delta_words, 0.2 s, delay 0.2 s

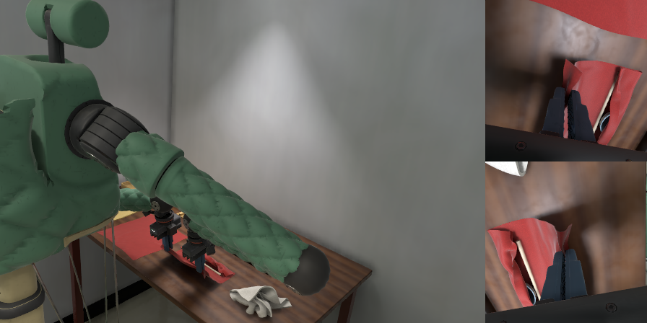R -69 882 1240, 11 99 11, -66 16 -74, 2. L -202 884 1362, 11 99 11, 66 -16 74, 7. Base. Camera 957, 3 35 94, 100 -9 0

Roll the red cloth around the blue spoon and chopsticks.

R right 20 up 30 away 23 tipnear 1 tipleft 1 open 1 L right 21 up 32 away 23 tipnear 1 tipleft 1 close 1 B500500500
